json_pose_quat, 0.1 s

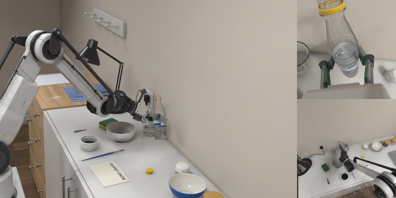R 836 175 136, 87 -22 -45, 2 -88 47, 56. Camera -18 -1391 925, 41 84 -36, 91 -42 6
{"arm": {"position": [0.836, 0.175, 0.136], "rotation": [0.206, 0.840, 0.132, 0.484], "gripper": 0.056}}

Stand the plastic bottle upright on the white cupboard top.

{"arm": {"position": [0.828, 0.140, 0.130], "rotation": [0.152, 0.848, 0.104, 0.498], "gripper": 0.051}}
